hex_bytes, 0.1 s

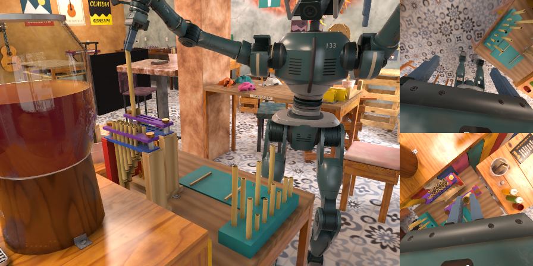R -259 69 1112, -35 92 -16, -44 -1 90, 16. L 494 3 823, 0 100 0, -96 0 29, 110. Base. Camera 615, -1 34 94, 100 2 0

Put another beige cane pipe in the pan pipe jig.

7B47FE8B6800800800E3B800800800800800800000800800800
